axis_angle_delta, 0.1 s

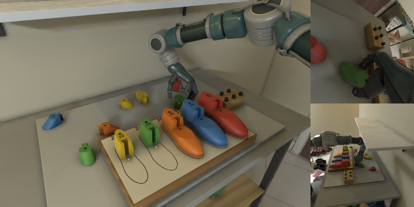R 583 -277 847, -1 22 -97, -75 -65 -14, 59, tips 15 10 125, 24 84 126, 6 84 125, -10 40 66, -22 39 60. Base. Camera 167 221 1226, 63 -56 -54, -67 -74 -1

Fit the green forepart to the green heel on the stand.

position: 0.0 0.0 -0.6; rotation: -0.43 -0.89 0.18 0.1; gripper: 5.9; thumb: 0.0 0.0 0.0; index: 0.0 0.0 0.0; middle: 0.0 0.0 0.1; ring: 0.0 0.0 -0.1; little: 0.0 0.0 0.0
base: 0.0 0.0 0.0
